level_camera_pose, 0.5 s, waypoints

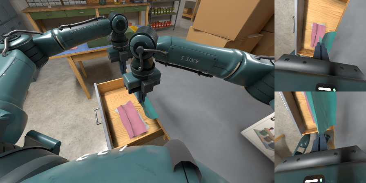R 15 307 260, 0 100 1, 90 0 43, 2. L -70 307 440, 0 100 0, 90 0 43, 2. Base. Head 18 46. Camera 1278, 0 72 70, 100 0 0
R504577315500600501590500543002 L482577360500600500590500543002 B500500500 E500500

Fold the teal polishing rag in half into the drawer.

R489584311500600501590500543000 L468583356500600499590500543000
